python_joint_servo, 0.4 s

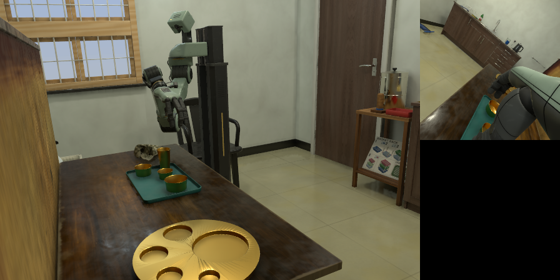R joints -58 50 97 30 -102 -21, 330 643 920, -3 24 -97, -13 96 24, 92, tips 20 0 149, 30 112 150, 8 112 150, -14 48 80. Torso joints 364. Base. Camera 719 1914 1185, -37 -89 -25, -92 40 -5
arm.servo_j([-1.016, 0.878, 1.688, 0.527, -1.775, -0.363])
arm.gripper.move(0.092)
arm.move_thumb(0.020, 0.000, 0.149)
arm.move_index(0.030, 0.112, 0.150)
arm.move_middle(0.008, 0.112, 0.150)
arm.move_ring(-0.014, 0.048, 0.080)
torso.move(0.364)
base.move(0.000, 0.000, 0.000)

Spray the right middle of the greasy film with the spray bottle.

arm.servo_j([-0.985, 0.976, 1.788, 0.472, -1.916, -0.323])
arm.move_thumb(0.020, 0.000, 0.148)
arm.move_index(0.031, 0.112, 0.149)
arm.move_ring(-0.013, 0.048, 0.080)
